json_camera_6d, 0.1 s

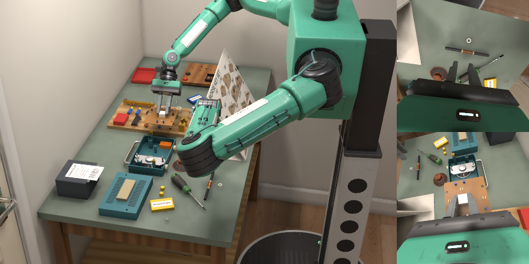R -137 -79 2135, -14 97 -18, -98 -11 17, 23. L 31 100 1919, 0 83 55, -21 54 -81, 26. Base. Camera 1245, 0 -83 -55
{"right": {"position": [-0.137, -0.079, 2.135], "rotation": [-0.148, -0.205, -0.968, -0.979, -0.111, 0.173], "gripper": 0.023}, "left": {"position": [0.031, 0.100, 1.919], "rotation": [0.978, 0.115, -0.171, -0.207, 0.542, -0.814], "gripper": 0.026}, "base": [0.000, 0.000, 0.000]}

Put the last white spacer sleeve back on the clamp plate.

{"right": {"position": [-0.137, -0.080, 2.135], "rotation": [-0.148, -0.203, -0.968, -0.979, -0.111, 0.173], "gripper": 0.000}, "left": {"position": [0.063, 0.121, 1.914], "rotation": [0.978, 0.112, -0.175, -0.208, 0.541, -0.815], "gripper": 0.026}, "base": [0.000, 0.000, 0.000]}
